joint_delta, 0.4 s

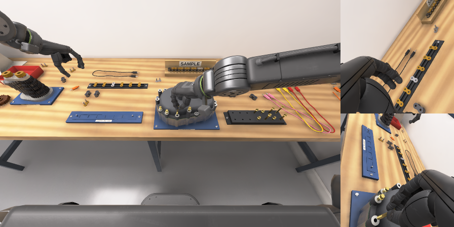R joints 119 45 -114 133 72 -39 47, 411 -27 1017, 7 10 -99, 58 80 12, 0, tips 13 33 104, 19 41 104, 5 46 106, -8 36 47, -19 35 43. L joints 111 73 -97 95 98 -65 0, 543 362 1071, 0 -1 -100, -92 39 0, 46, tips 13 -10 104, 20 -69 105, 5 -68 105, -8 -34 55, -18 -33 50. Torso joints 687. Base. Head 0 53. Camera 128 1 1349, 60 0 -80, 0 -100 0

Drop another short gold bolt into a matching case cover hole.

R498502499500498501497500t499508497i500498499m500492496r500500500l500500500 L500500500500500500500501t500500500i500500500m500500500r500500500l500500500
